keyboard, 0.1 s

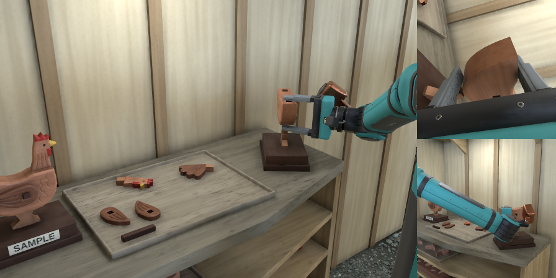R 215 409 1167, -92 1 39, 0 -100 1, 77. Camera 565, 0 38 92, 100 1 0

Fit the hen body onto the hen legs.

> x10
